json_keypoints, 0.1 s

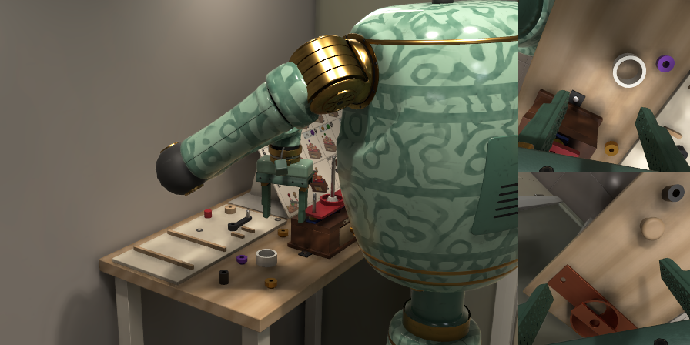R 446 -332 111, 1 0 -100, 14 99 0, 106. L 324 138 110, 0 0 -100, 79 62 1, 67. Base. Camera -888 939 697, 81 -49 -32, -52 -85 0
{"right": {"points": [444.6, -331.0, 231.1, 436.8, -394.0, 111.3, 454.5, -269.1, 110.9]}, "left": {"points": [323.2, 137.2, 230.0, 357.9, 164.3, 110.2, 289.6, 110.8, 109.7]}, "base": [0.0, 0.0, 0.000]}

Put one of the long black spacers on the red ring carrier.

{"right": {"points": [444.8, -331.1, 231.3, 437.0, -394.2, 111.6, 454.7, -269.3, 111.1]}, "left": {"points": [316.6, 184.7, 219.3, 347.0, 216.7, 99.6, 287.3, 153.7, 99.0]}, "base": [0.0, -0.1, 0.000]}
